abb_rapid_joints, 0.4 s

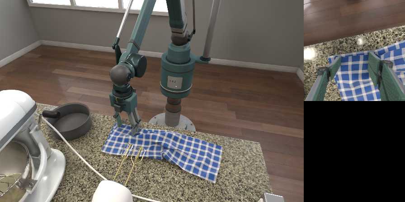R joints 11 34 132 0 91 2, 854 -155 24, -1 0 -100, 23 97 0, 83. Torso joints 169. Camera 1460 119 723, -75 -18 -63, -24 97 0
MoveAbsJ [10.7,34.3,131.8,0.1,90.6,2.3], vmax, fine, tool0;
g_MoveTo 83.1;
Set_torso [168.9];

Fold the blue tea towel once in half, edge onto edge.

MoveAbsJ [10.7,33.8,131.4,0.1,90.0,2.3], vmax, fine, tool0;
g_MoveTo 83.4;
